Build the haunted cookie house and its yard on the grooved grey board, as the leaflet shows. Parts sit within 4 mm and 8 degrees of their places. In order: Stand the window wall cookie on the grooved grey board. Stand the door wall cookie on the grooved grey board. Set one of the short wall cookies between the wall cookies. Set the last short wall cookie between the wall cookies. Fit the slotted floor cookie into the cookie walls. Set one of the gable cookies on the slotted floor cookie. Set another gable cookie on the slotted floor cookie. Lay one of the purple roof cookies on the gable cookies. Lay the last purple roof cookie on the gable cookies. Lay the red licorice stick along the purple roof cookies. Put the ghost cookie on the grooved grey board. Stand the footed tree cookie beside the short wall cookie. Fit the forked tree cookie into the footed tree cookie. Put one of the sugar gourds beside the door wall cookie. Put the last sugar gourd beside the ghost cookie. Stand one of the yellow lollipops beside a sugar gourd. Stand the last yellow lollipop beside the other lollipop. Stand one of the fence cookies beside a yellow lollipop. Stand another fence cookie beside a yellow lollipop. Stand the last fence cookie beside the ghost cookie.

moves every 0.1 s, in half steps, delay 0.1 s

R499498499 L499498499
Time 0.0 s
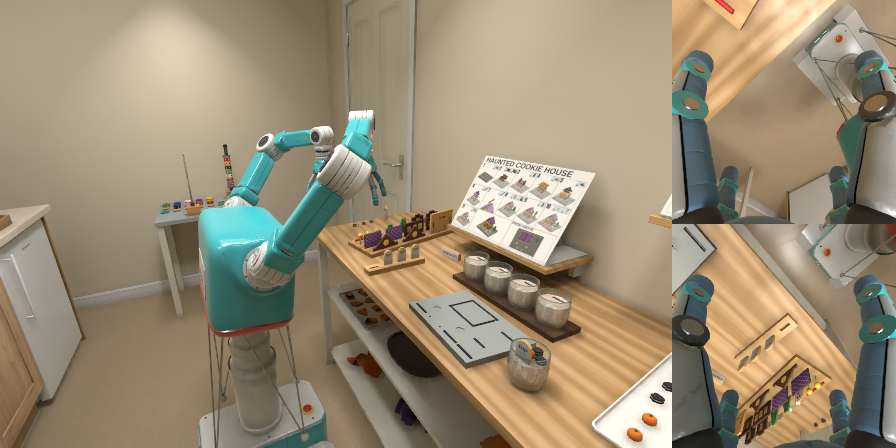C519 R514566505500600500457500590126t500427623i572500623m500572623r428500623e498533436 L481581585499600500542501409126t500573623i573500623m500427623r427500623e424540627

R499494499 L497494500
R497486500e506496500 L497484500e507502507
R496474498e508486500 L496472498e512498511
R496464498e507476499 L497466497e514490509
R496454498501500499500e506470500 L499456499e511482506
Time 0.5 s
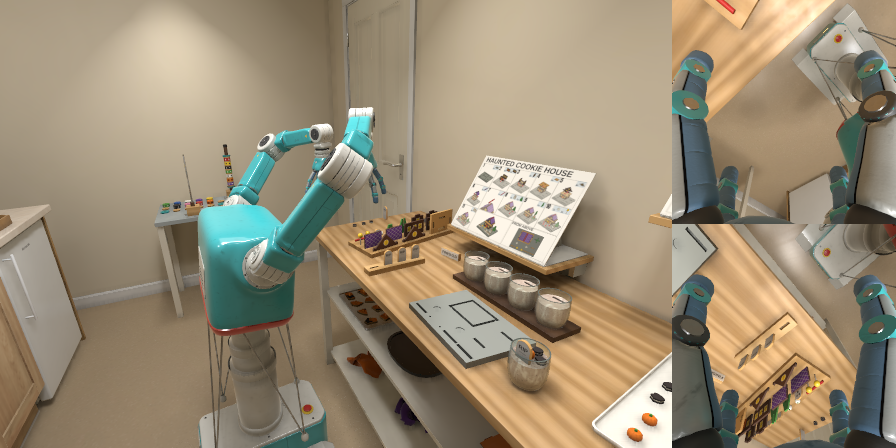C519 R513562505500600500457500590126t500427623i572500623m500572623r428500623e499530436 L480577585499600500542501409126t500573623i573500623m500427623r427500623e426539628

R499448499e505466503 L497448500e511478503
R499446499e504464504 L497446500e510474502
R499452499e501462504 L499452499501500499500e506470500
R497456500e500462503 L500458500e503470500
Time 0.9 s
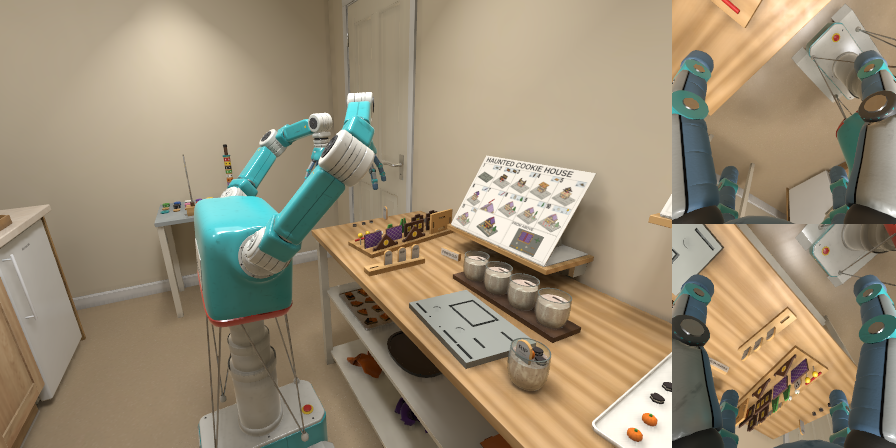C519 R513551505501600501457499590126t500427623i572500623m500572623r428500623e500522437 L480566585499600500542501409126t500573623i573500623m500427623r427500623e428534628

R499462499e501464501 L499462501e503470503
R500458500e501464501 L497458500e504468502
R500456500e503464503 L499456499e504468499
R497458500e501464501 L499458499e504468499
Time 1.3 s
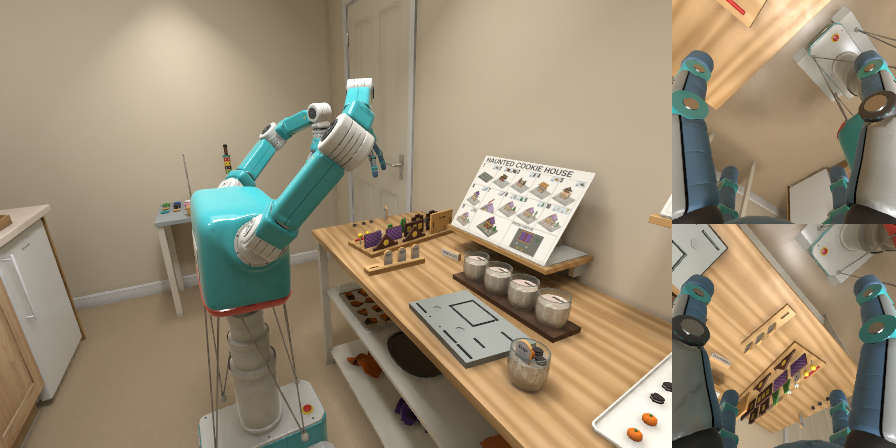C519 R513543505501600501457499590126t500427623i572500623m500572623r428500623e500514437 L480558585500600501542501409126t500573623i573500623m500427623r427500623e428527628

R497458500e501462501 L499458499e503468500
R499454499e501462501 L499454499e504468499
R499458499e501464501 L500456500e504468502
R499458499e501462501 L500458500e504468502
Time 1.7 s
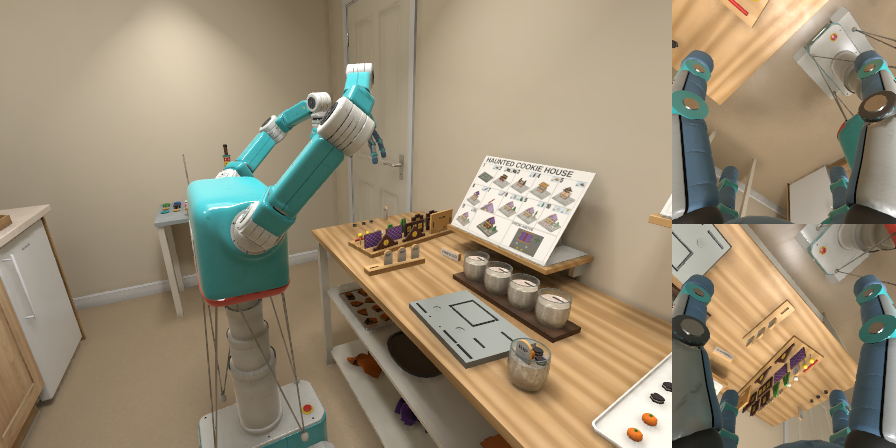C519 R513534505500600501457499590126t500427623i572500623m500572623r428500623e500506438 L480549585500600501542501409126t500573623i573500623m500427623r427500623e429520628

R500458500e503462503 L497458500499500501500e504468502
R500458500e503464503 L497458500e504468502
R499456499e503464503 L500458500e506468500
R499458499e503464503 L499458499e506468500
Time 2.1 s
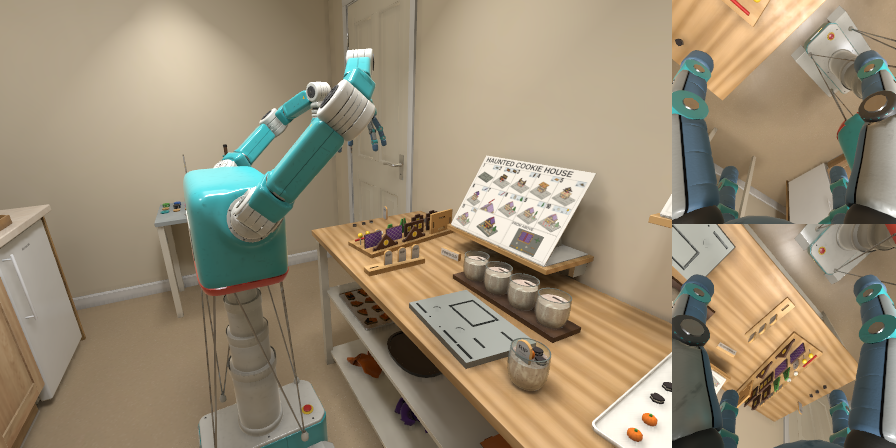C519 R513525505500600501457500590126t500427623i572500623m500572623r428500623e501498438 L481540585499600500542501409126t500573623i573500623m500427623r427500623e430513628

R497458500e503464503 L499458499e506470500
R497458500e504466504 L497458500e506472500
R500460500e505468503 L499460501e507474502
R500468500e508470500 L500468500e508478503
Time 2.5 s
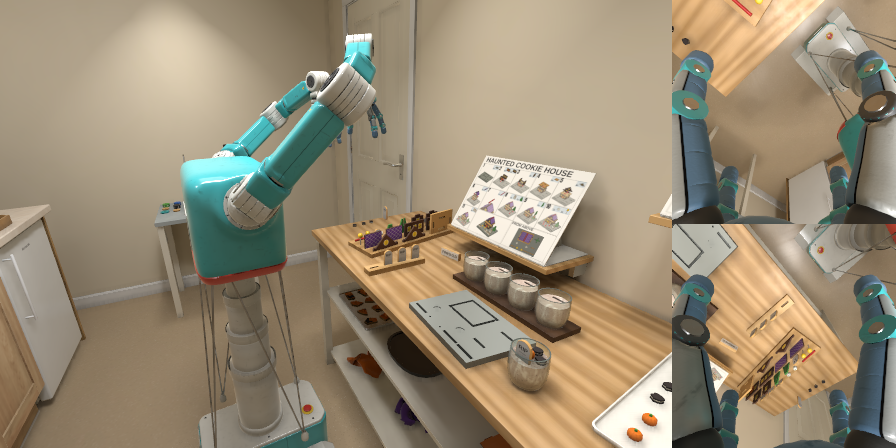C519 R513516505500600501457499590126t500427623i572500623m500572623r428500623e501491438 L481532585499600500542501409126t500573623i573500623m500427623r427500623e431507628

R499478499e510476499 L500478500e508484506
R499488499e507492499 L499488499e507496505
Le504504502
hold
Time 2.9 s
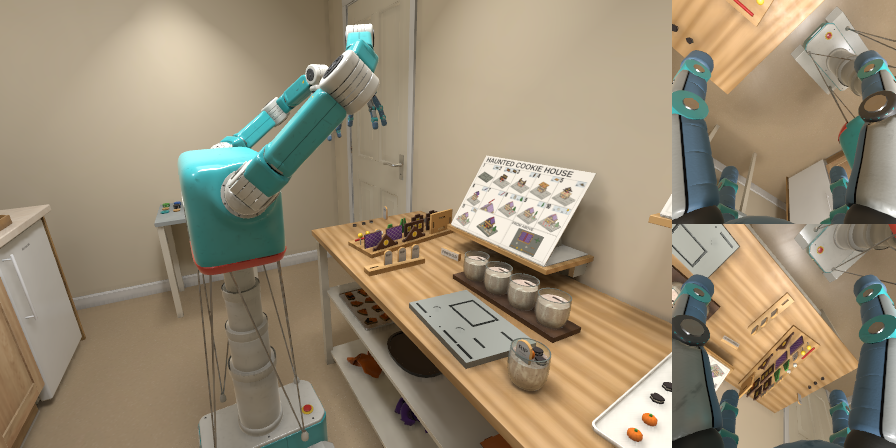C519 R514513505500600501457499590126t500427623i572500623m500572623r428500623e503488438 L481528585499600500542501409126t500573623i573500623m500427623r427500623e433505629

hold
hold
B500500499
B500500495
B501500487
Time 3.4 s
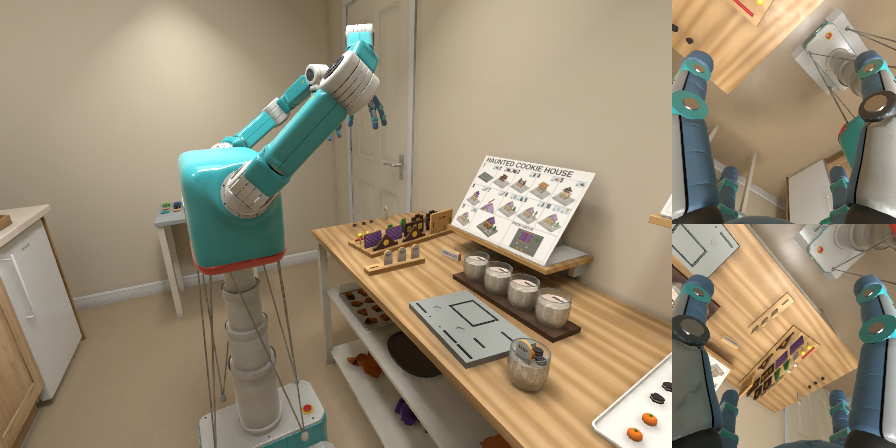C519 R514513505500600501457499590126t500427623i572500623m500572623r428500623e503488438 L481528585499600500542501409126t500573623i573500623m500427623r427500623e433505629

L497498500 B501500477
R496498496 L497498497 B501499469
B501498463
B502497457
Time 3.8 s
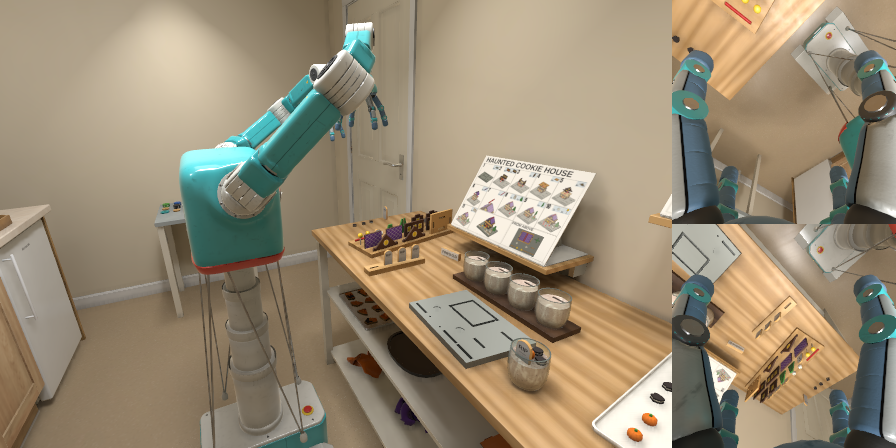C519 R513513498500600501464499593126t500427623i572500623m500572623r428500623e497488431 L486528580499600500535501406126t500573623i573500623m500427623r427500623e443505628

R503498500499500501500 B502496451
B502494445
R499498499 L501496499 B502493440
B503491436
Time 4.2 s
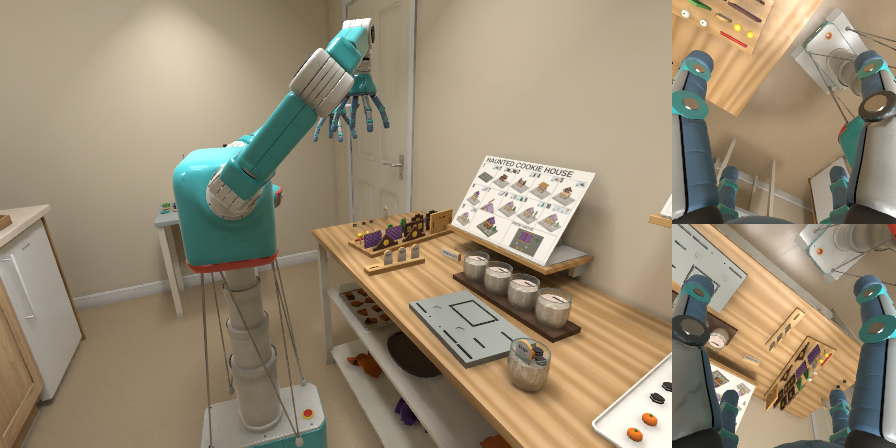C519 R511513484500600500479500598126t500427623i572500623m500572623r428500623e483488420 L497528569499600501520501402126t500573623i573500623m500427623r427500623e463505622

B503488433
B504486430
R500496500 B504484427
L499498499 B505481425
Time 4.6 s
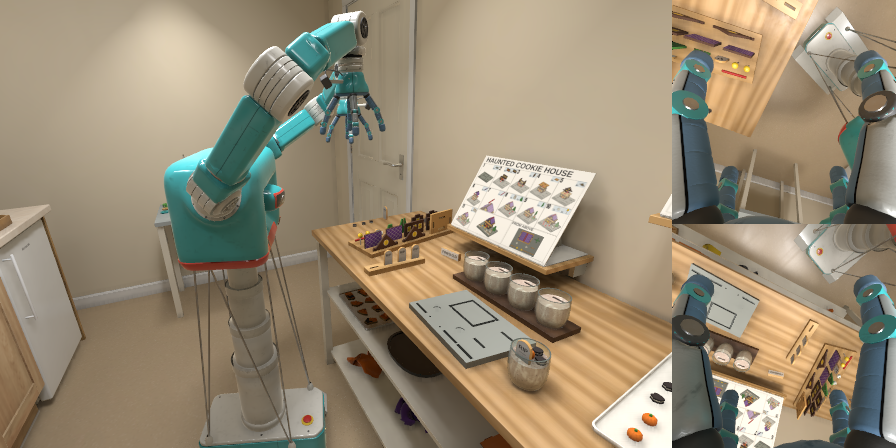C519 R503513465500600500500500600126t500427623i572500623m500572623r428500623e462488409 L509528551499600501499501400126t500573623i573500623m500427623r427500623e488505610

R499498499 B506479424
B507477422
R501498499500502500500 B507474426
B507471429
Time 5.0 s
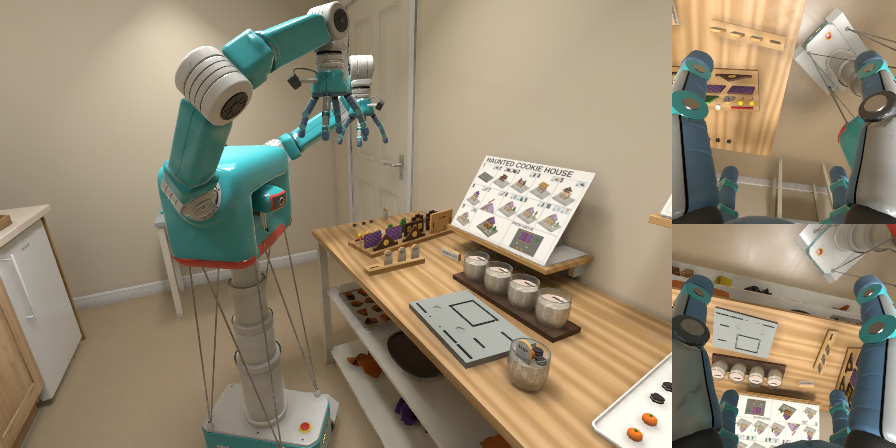C519 R491513445500600500526500597126t500427623i572500623m500572623r428500623e436488401 L518528527500600501473501404126t500573623i573500623m500427623r427500623e513505589

B508469436
B507466442
B507464443
B506461447
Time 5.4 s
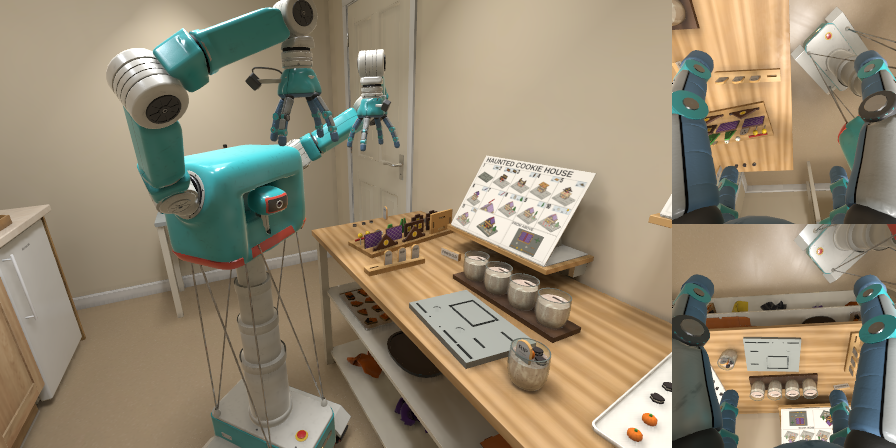C519 R475513429500600500550500587126t500427623i572500623m500572623r428500623e412488400 L522528502500600501450501413126t500573623i573500623m500427623r427500623e532505563

B505459452
B504457456
R500498500 B504454462
B503452468
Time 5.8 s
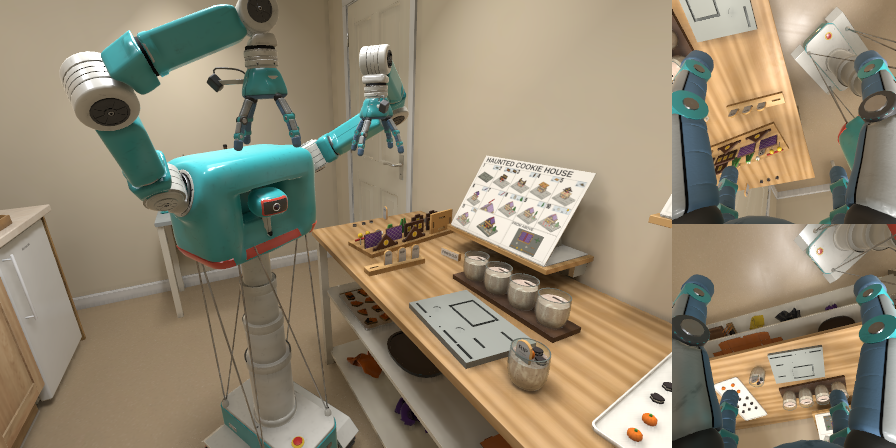C519 R461513419500600500566500575126t500427623i572500623m500572623r428500623e394488403 L521528481500600501434501425126t500573623i573500623m500427623r427500623e543505540

B502451473
L499498501 B502449481
B501447489
R501498501500498500500 B500446495
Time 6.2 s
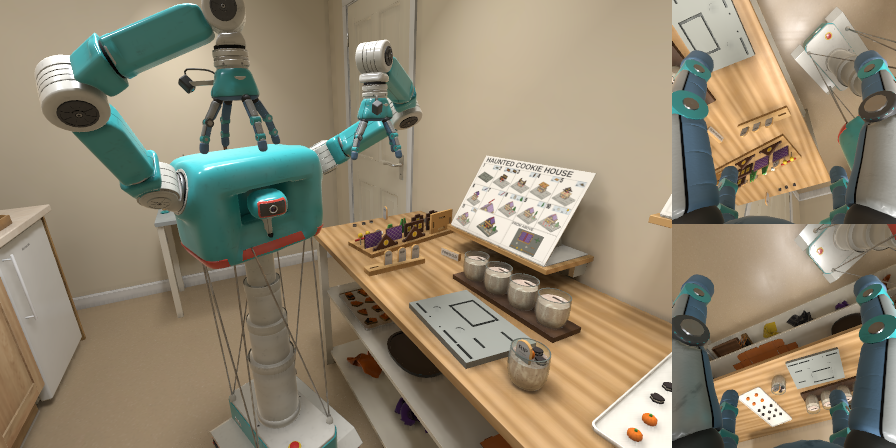C519 R451513414500600500575500566126t500427623i572500623m500572623r428500623e384488406 L519528467500600501424501434126t500573623i573500623m500427623r427500623e548505525

B499445498
B498445502
hold
hold
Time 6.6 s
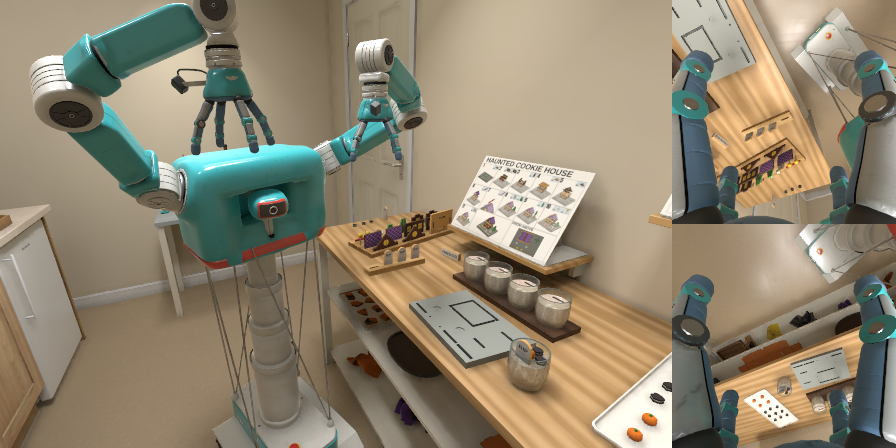C519 R450513413500600500576500565126t500427623i572500623m500572623r428500623e384488405 L519528465500600501424501435126t500573623i573500623m500427623r427500623e549505524

hold
hold
hold
hold
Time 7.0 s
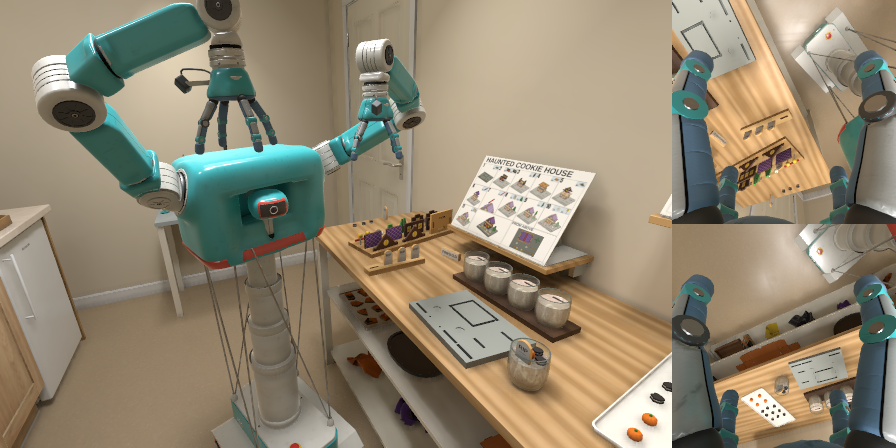C519 R451513413500600500575500566126t500427623i572500623m500572623r428500623e384488405 L519528466500600501424501435126t500573623i573500623m500427623r427500623e549505524

hold
hold
hold
hold
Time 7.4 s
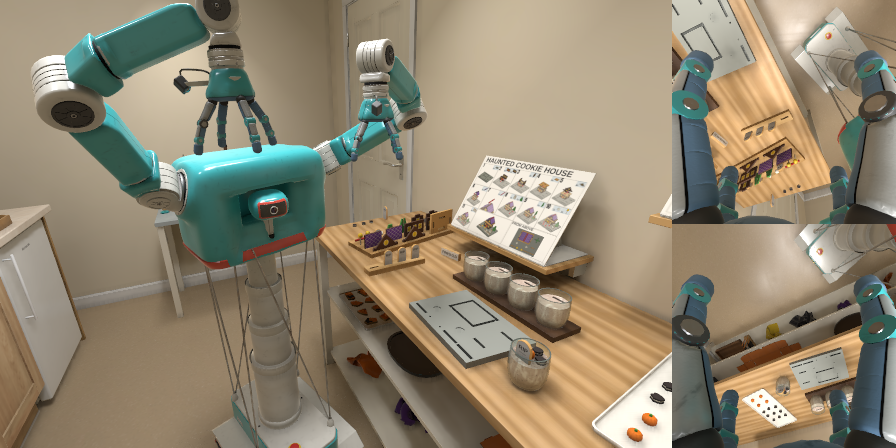C519 R450513413500600500576500565126t500427623i572500623m500572623r428500623e384488406 L519528466500600501424501435126t500573623i573500623m500427623r427500623e549505524

L511480503t500493500i493500500m500507500r507500500e495486510 B500500500
L524468508500498500500t500488500i488500500m500512500r512500500e493472522
L553484520500496500500t500489500i489500500m500511500r511500500e502472547
R493498501 L578514521500494500500t500491500i489500500m500511500r511500500e509484561
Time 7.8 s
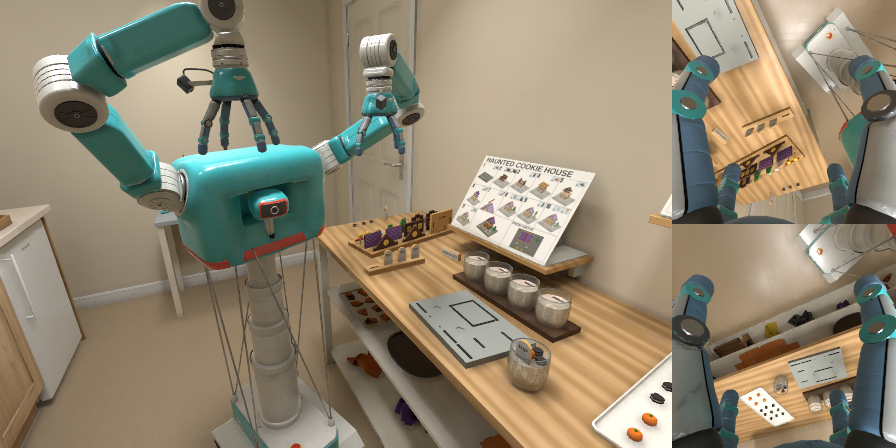C519 R452513412500600500575500566126t500427623i572500623m500572623r428500623e384488405 L524525466500600501425501434114t500564623i564500624m500436624r436500624e549501528

R490496507 L590524532499494499500t500494500i489500500m500511500r511500500e513492566
R497494505 L599530535499494499500t500495500i489500500m500511500r511500500e519508561
R506498500 L604536533500492500500t500495500i489500500m500511500r511500500
L603538531500492500500t500494500i489500500m500511500r511500500
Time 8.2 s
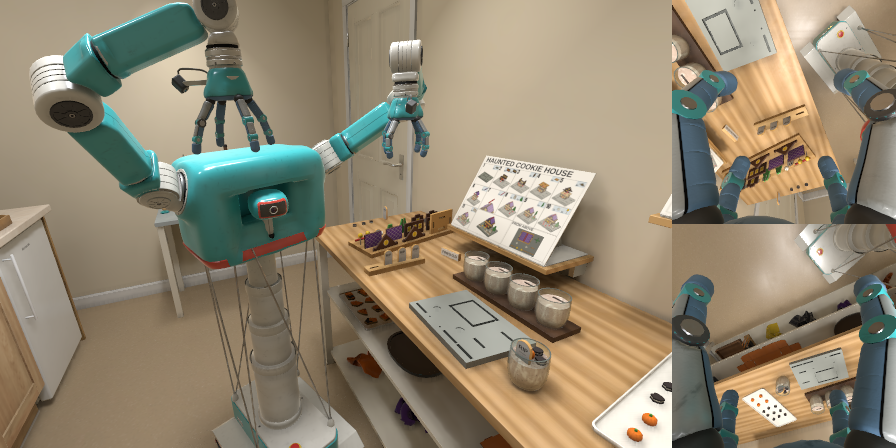C519 R450513413500600500575500566126t500427623i572500623m500572623r428500623e384488405 L543531473500600501428501431093t500555624i551500623m500449624r449500623e553502541

R501498501 L600536534500492500500t500493500i489500500m500511500r511500500
L596532535499492499500t500492500i489500500m500511500r511500500
L599532535499492499500t500491500i488500500m500512500r512500500
L599534532500492500500t500491500i488500500m500512500r512500500
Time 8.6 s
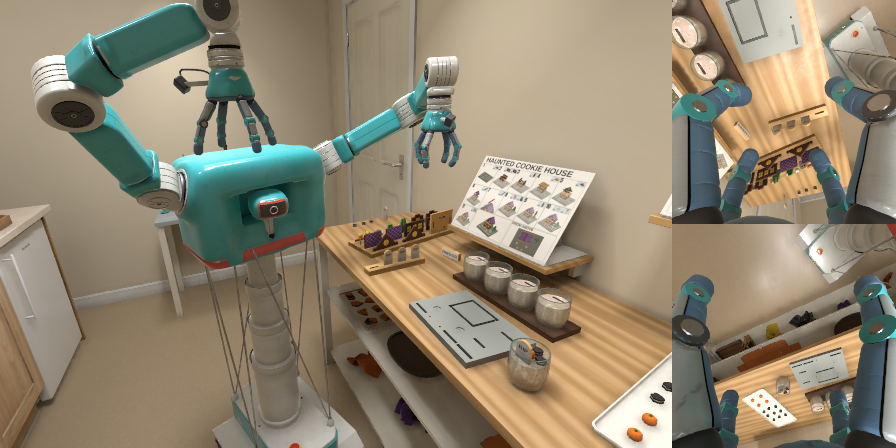C519 R450513413500600500576500565126t500427623i572500623m500572623r428500623e384488406 L565539480500600500432500427072t500547624i538500624m500462624r462500624e557509549

L599536532501492499500t500489500i487500500m500513500r513500500
L596536535500492497500t500488500i488500500m500512500r512500500e508516512
L593536540499492499500t500487499i494500499m500506499r506500499
L591538545499492499500t500487499i495500499m500505499r505500499
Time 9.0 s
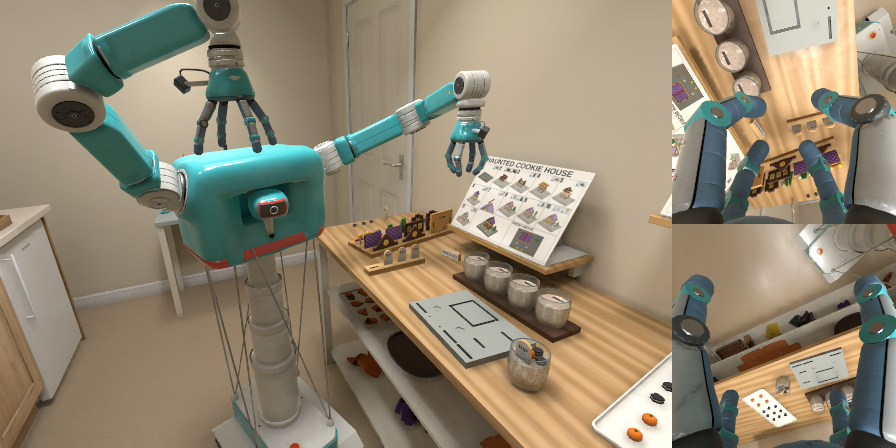C519 R451513413500600500576500565126t500427623i572500623m500572623r428500623e384488406 L586547487500600501436501423044t500533624i524500624m500476624r476500624e559513551

L588542550500492500500t500498499i495500498m500505498r505500498
R500498500 L585544556500490500500t500497499i489500497m500510497r511500497
L575546562500490500500t500497500i501500500m500499500r499500500
L567548569499490499500t500496499i498500499m500502499r502500499
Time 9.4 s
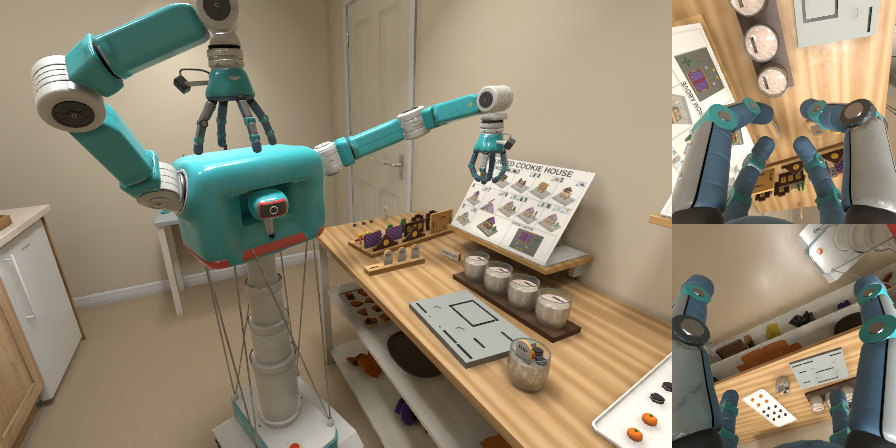C519 R451513413500600500576500565126t500427623i572500623m500572623r428500623e384488406 L605557498499600501442500419030t500526622i517500622m500483621r483500622e561519554

L557550578500490497500t500499501i504500502m500497502r496500502
L546550585500490497500t500501500i500500501m500500501r500500501
L532550590500490500500t500497499i495500498m500505498r505500498
L518550594500488500500t500499500i499500500m500501500r501500500
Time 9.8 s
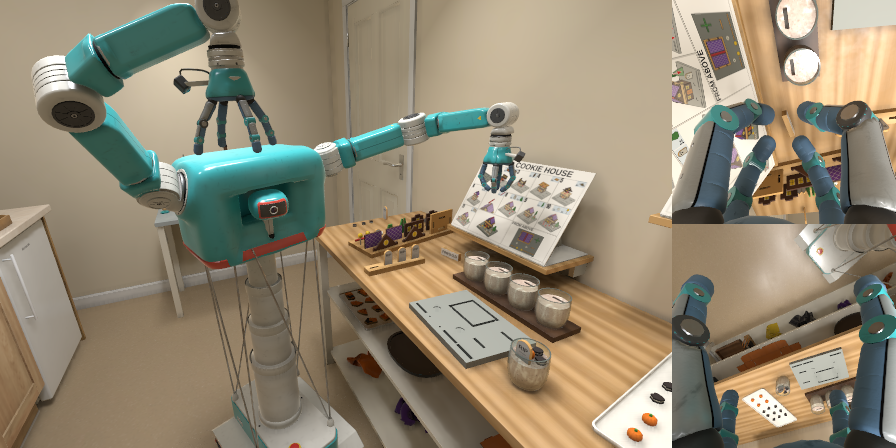C519 R451513413500600500576500565126t500427623i572500623m500572623r428500623e384488406 L617569515500600501448501415029t500524623i519500623m500481623r481500623e561524563

L505548598500488500500t500496499i496500498m500504498r504500498
L493546597500490500500t500499501i504500502m500496502r496500502
L482544597500492500500t500499500i499500500m500501500r501500500
L474544596500492500500t500500501i504500501m500496501r496500501
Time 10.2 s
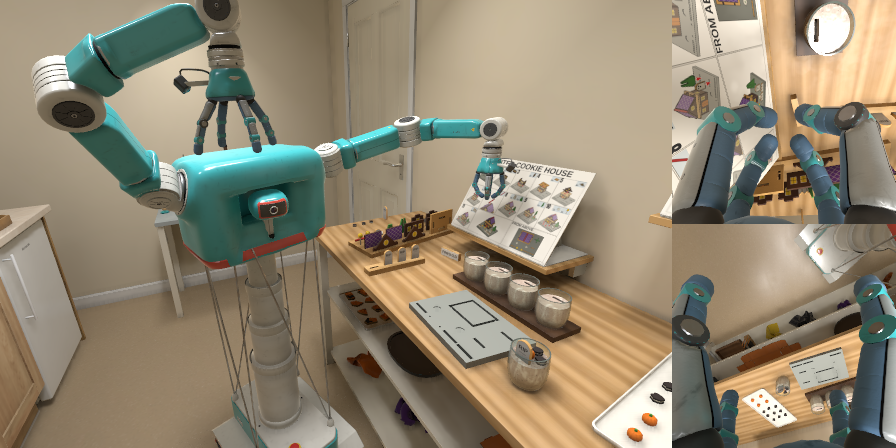C519 R451513413500600500576500565126t500427623i572500623m500572623r428500623e384488406 L617580536500600501455500411024t500520622i518500622m500482622r482500622e557526580

L465542599499490499500i503500501m500497501r497500501
L459538596499492499500
L452536594500492500500
L450536591501492501500
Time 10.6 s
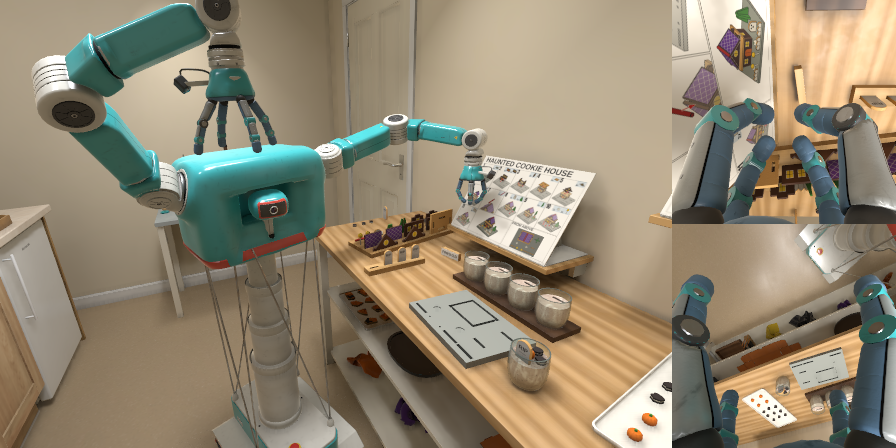C519 R451513413500600500576500565126t500427623i572500623m500572623r428500623e384488406 L609589557501600500460500408027t500520623i520500623m500480623r480500623e547523597

L450534591500492500500
L447534591500494500500
L447534591500494500500e445486547
L447534591500492500500e447486540
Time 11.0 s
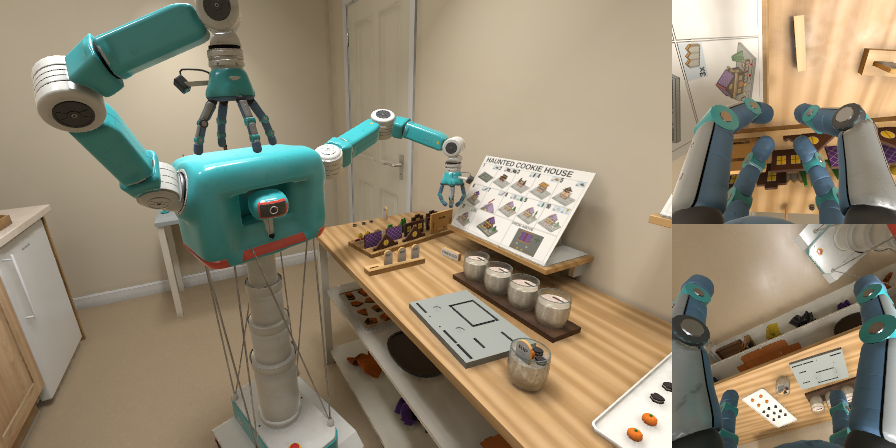C519 R451513413500600500576500565126t500427623i572500623m500572623r428500623e384488406 L598597576500600500466500406027t500520623i521500623m500479623r479500623e535519608

L448536589500492500500e449484533
L448536592500494500500e452486527
L448534592500494500500e455490524
L448536589500492500500e461494522
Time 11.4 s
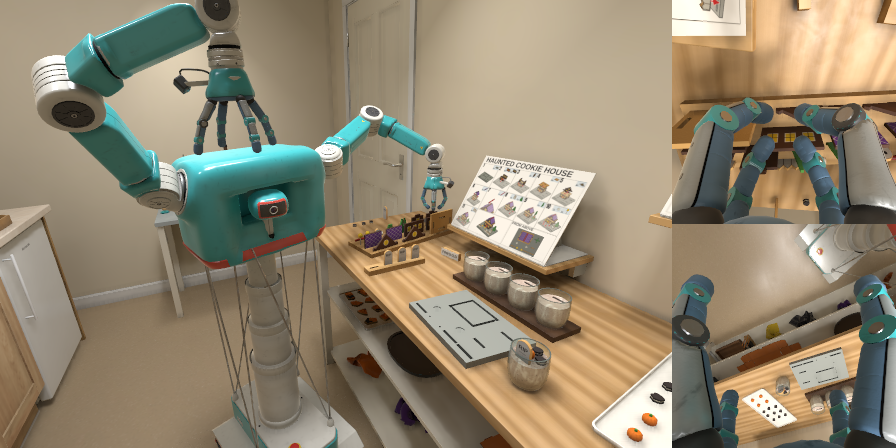C519 R451513413500600500576500565126t500427623i572500623m500572623r428500623e384488406 L587605596501600500471500404027t500520623i521500623m500479623r479500623e524516614

L450540585500492500500
L458544576500494500500
L475544547
L490538519
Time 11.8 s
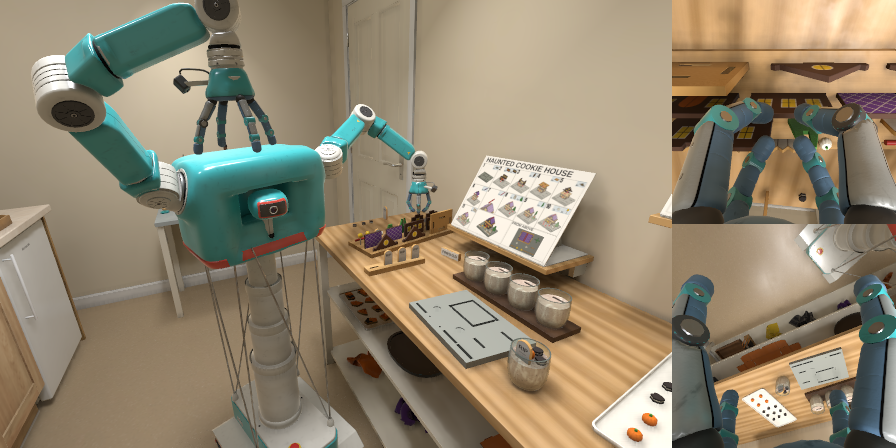C519 R451513413500600500576500565126t500427623i572500623m500572623r428500623e384488406 L577614613501600500476500403027t500520623i521500623m500479623r479500623e520516617

L497522503
hold
hold
hold
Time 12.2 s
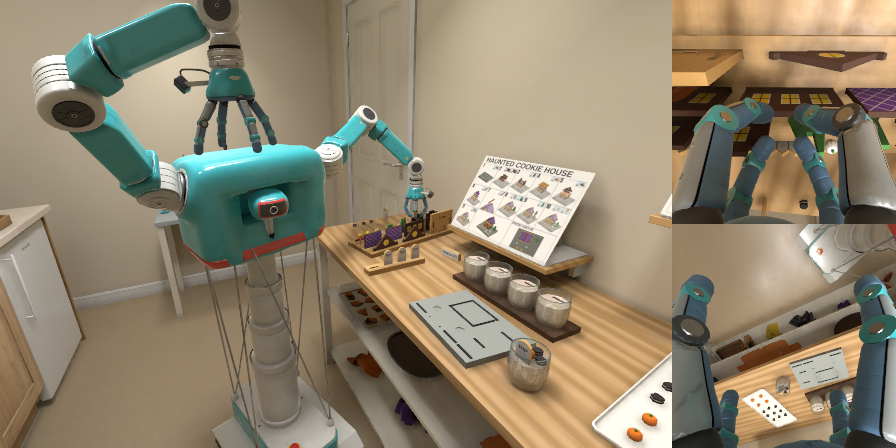C519 R451513413500600500576500565126t500427623i572500623m500572623r428500623e384488406 L576619614501600500476500403027t500520623i521500623m500479623r479500623e522517616

hold
hold
hold
L500496500
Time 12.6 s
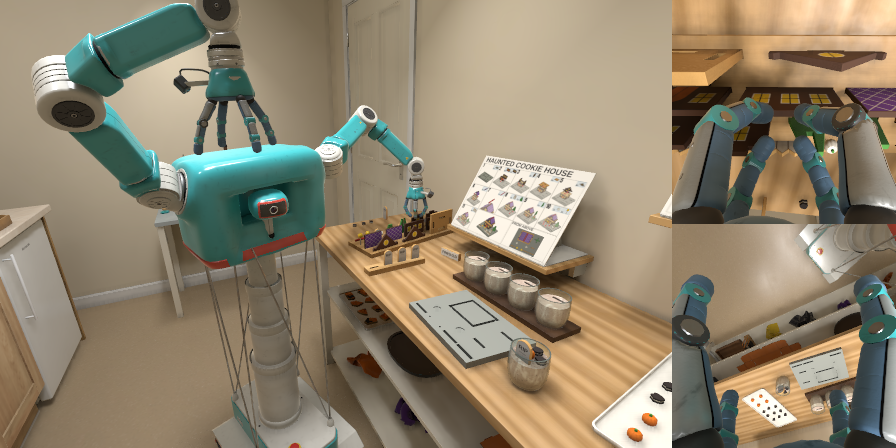C519 R451513413500600500576500565126t500427623i572500623m500572623r428500623e384488406 L576619614501600500476500403027t500520623i521500623m500479623r479500623e522517616

hold
hold
hold
L493510498500500503500
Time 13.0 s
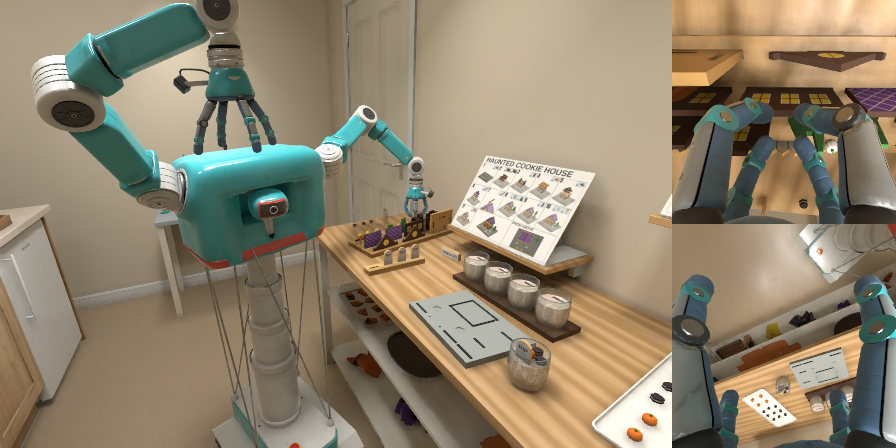C519 R451513413500600500576500565126t500427623i572500623m500572623r428500623e384488406 L576618613501600500476500403027t500520623i521500623m500479623r479500623e522517616

L489522497501500504500
L492530497
L497534500
L500530500
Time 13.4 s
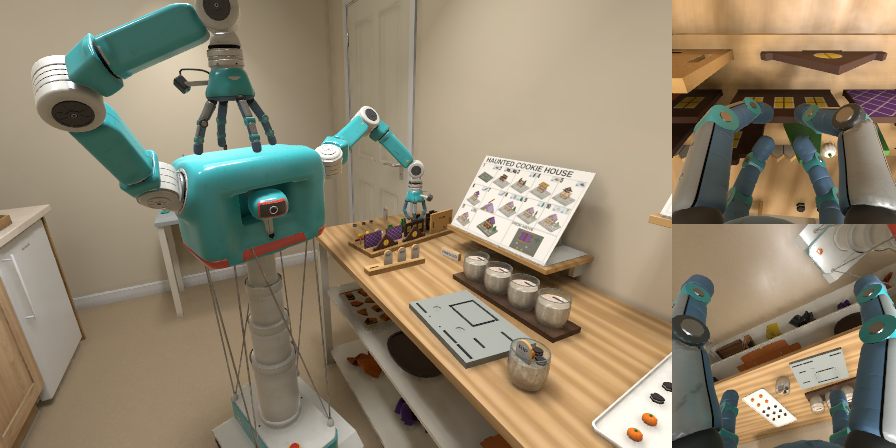C519 R451513413500600500576500565126t500427623i572500623m500572623r428500623e384488406 L575624613498600501476500403027t500520623i521500623m500479623r479500623e526518615

L500524500
L499514501
R497498500
L500498500
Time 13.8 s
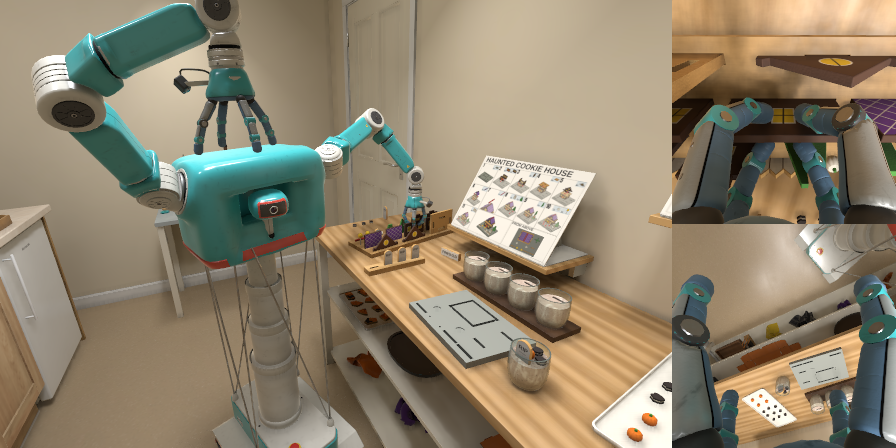C519 R451513413500600500576500565126t500427623i572500623m500572623r428500623e384488406 L574628613499600501476500403027t500520623i521500623m500479623r479500623e528520614

hold
Lt500496500i496500500m500504500r504500500
Lt500495500i495500500m500505500r505500500
Lt500495500i494500500m500505500r505500500
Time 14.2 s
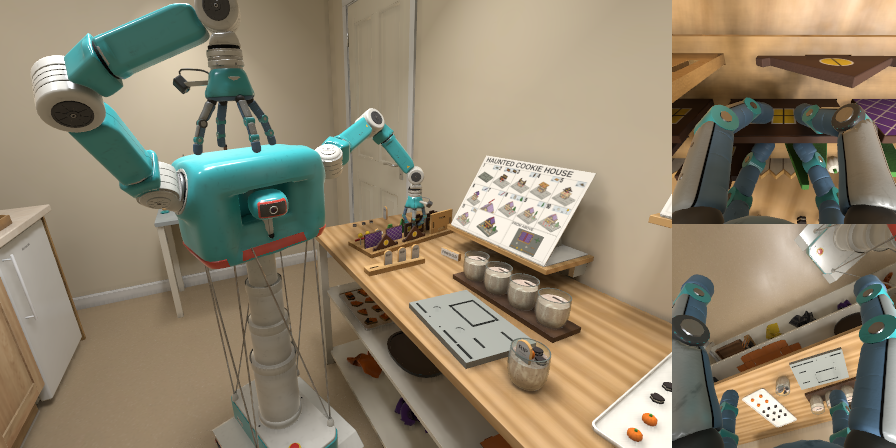C519 R451513413500600500576500566126t500427623i572500623m500572623r428500623e384488406 L575628613499600501476500403024t500518623i519500623m500481623r481500623e528520614

Lt500495500i494500500m500506500r506500500
Lt500495500i494500500m500506500r506500500
Lt500495500i494500500m500506500r506500500
Lt500499500i494500500m500506500
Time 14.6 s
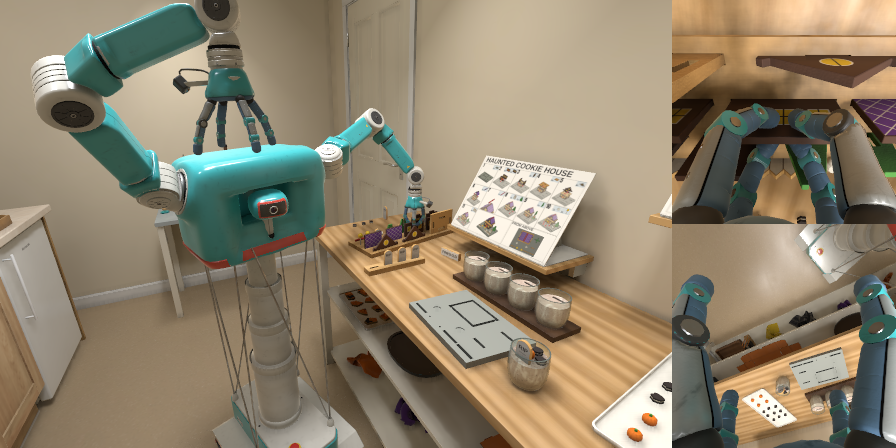C519 R451513413500600500576500565126t500427623i572500623m500572623r428500623e384488406 L575628613499600501476500403012t500513623i513500624m500487624r487500624e528520614

Lt500497498i494500497m500506497r506500497
L499496501t500495497i492500495m500508495r508500495
L499488501i493500495m500507495
L500476500r506500496
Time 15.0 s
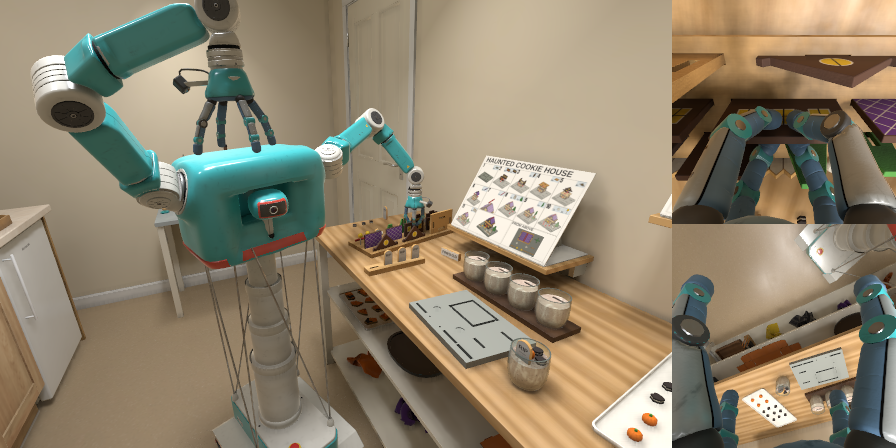C519 R451513413500600500576500565126t500427623i572500623m500572623r428500623e384488406 L575628613499600501476500403010t500512623i512500624m500488624r488500623e527519614

L500470500t500496498r506500497
L499464501m500506497
L500446500
L500424494500498500500
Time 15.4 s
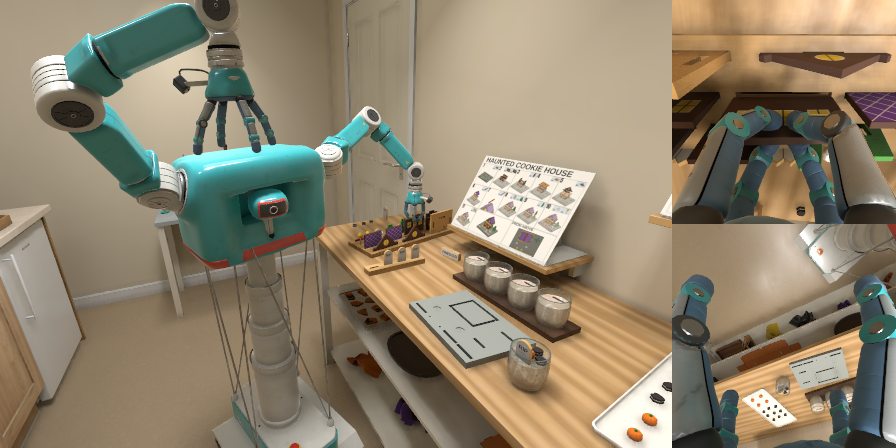C519 R451513413500600500576500565126t500427623i572500623m500572623r428500623e384488406 L575621613499600501476500403010t500512623i512500623m500488623r488500623e522516616

L500410476500492500500
L504410453500488500500
L510432427500482500500
L512456406500476500500e513494491
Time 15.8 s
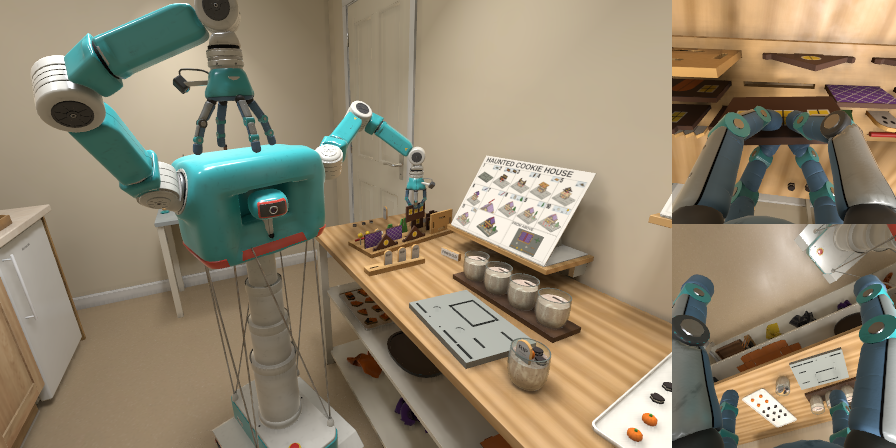C519 R450513413500600500576500565126t500427623i572500623m500572623r428500623e384488406 L576603606499600501482500402010t500512623i512500623m500488623r488500623e516511616

L513478394499472501500e531504486
L514492390499472501500e543510483
L513498389500472500500e552514477
L514498390499472499500e555520475
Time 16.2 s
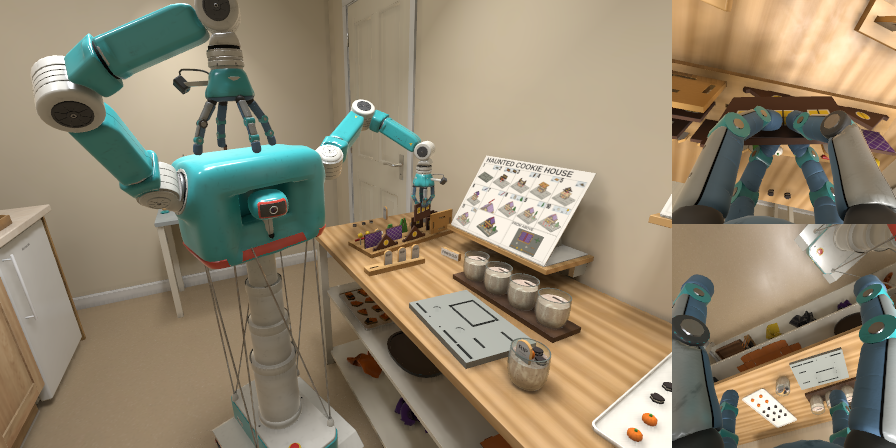C519 R450513413500600500576500566126t500427623i572500623m500572623r428500623e384488406 L579600583498600501502501400010t500512623i512500623m500488623r488500623e525512612

L513498392499470499500
L513498389499470499500
L513498389500472500500
L514498390499472501500
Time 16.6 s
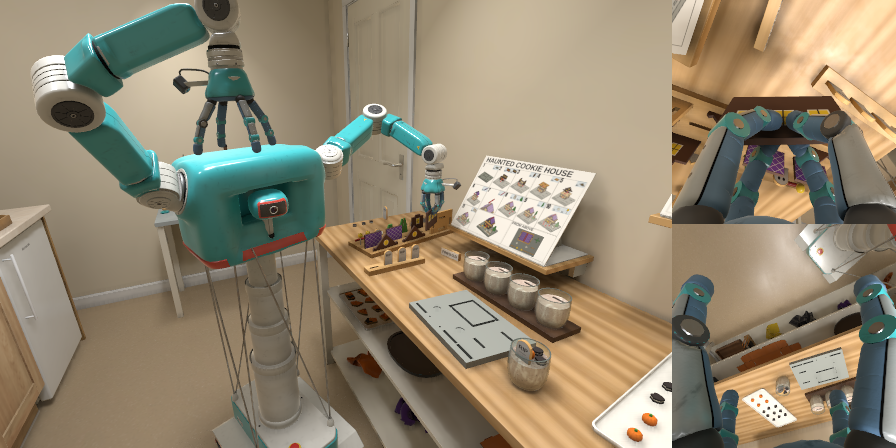C519 R450513413500600500576500565126t500427623i572500623m500572623r428500623e384488406 L582600559499600501523501403010t500512623i512500623m500488623r488500623e538518605

L514496390497470500500
L513496389499470499500
L512498390500472500500
L514498390500472500500
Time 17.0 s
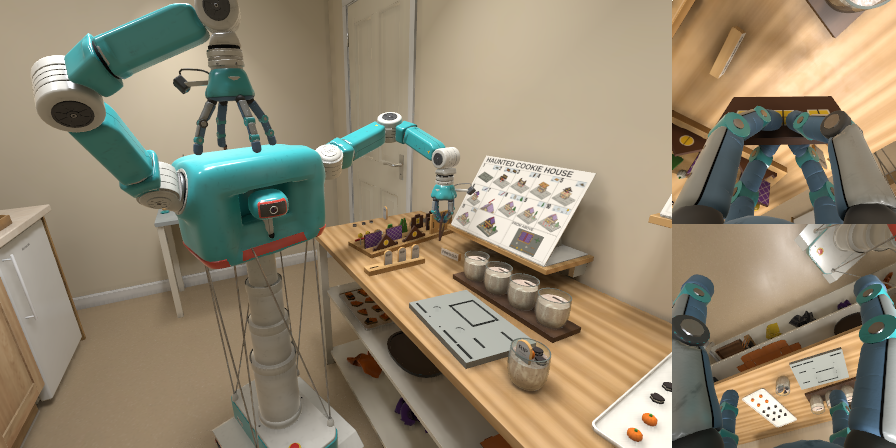C519 R451513413500600500576500566126t500427623i572500623m500572623r428500623e384488406 L585600535499600500543501410010t500512623i512500623m500488623r488500623e551526592

L514496390499470499500
L512496390499470499500e544530412
L513496392499472499500e538526407
L513496392500472500500e531524403
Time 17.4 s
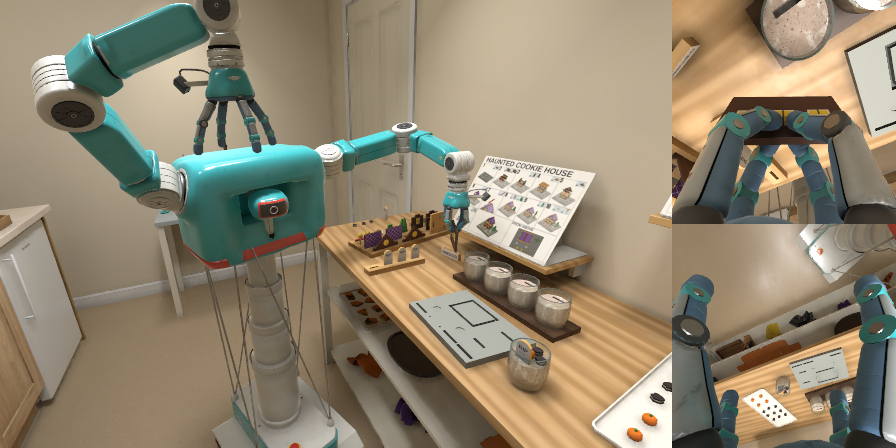C519 R451513413500600500576500565126t500427623i572500623m500572623r428500623e384488406 L588600511500600500561501421010t500512623i512500623m500488623r488500623e561533574

L513498392499472501500
L513498392499472499500
L513500392499472499500i493501497r506501498
L512504393500472500500i493501497r506501498
